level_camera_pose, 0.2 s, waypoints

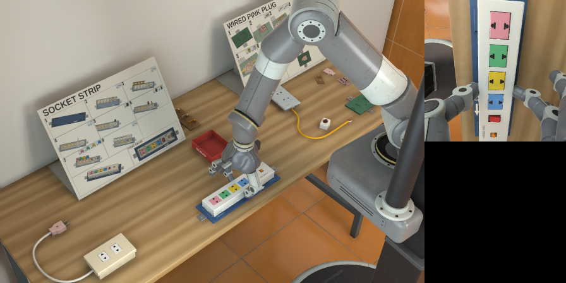R 78 1280 1174, -3 100 4, -64 -5 76, 49, tips 0 -36 174, 30 95 176, 0 36 177, -30 94 176. Base. Camera 1318, 0 68 73, 100 0 0
R520820543497600504436495576049t500500500i500500500m500500500r500500500 B500500500

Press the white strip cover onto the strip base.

R519819543497600504436495576034t500528491m500456483
